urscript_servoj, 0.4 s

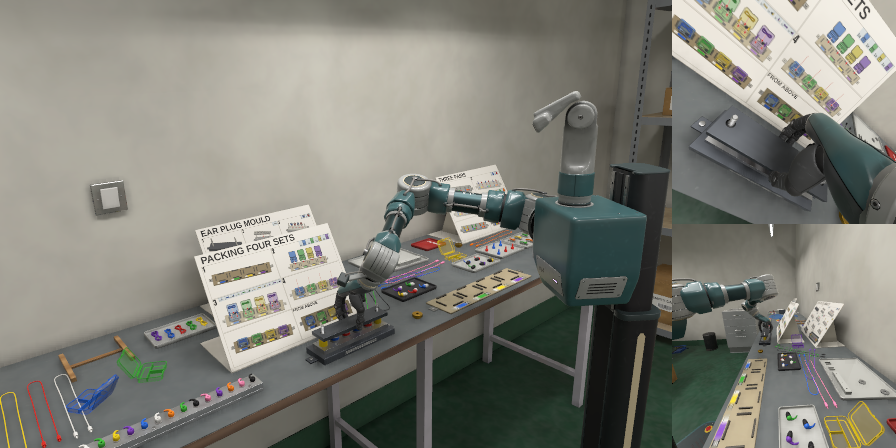R joints 100 22 -110 95 67 -95 127, 581 -74 65, 0 -1 -100, 59 -80 1, 46, tips 15 17 124, 24 77 126, 6 77 126, -10 43 56, -22 41 51. Torso joints 605. Base. Camera 612 1103 668, 0 -96 -27, -100 1 -5
servoj([1.7431, 0.3850, -1.9269, 1.6522, 1.1779, -1.6594, 2.2093])
rq_move(133)
set_thumb([0.015, 0.017, 0.124])
set_index([0.024, 0.077, 0.126])
set_middle([0.006, 0.077, 0.126])
set_ring([-0.010, 0.043, 0.056])
set_little([-0.022, 0.041, 0.051])
set_torso([0.605])
set_base([0.000, 0.000, 0.0000])

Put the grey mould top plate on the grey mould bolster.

servoj([1.7415, 0.3848, -1.9260, 1.6498, 1.1737, -1.6566, 2.2056])
rq_move(127)
set_thumb([0.014, 0.015, 0.124])
set_index([0.024, 0.079, 0.126])
set_middle([0.006, 0.079, 0.126])
set_little([-0.021, 0.041, 0.051])
set_base([0.000, 0.000, 0.0004])
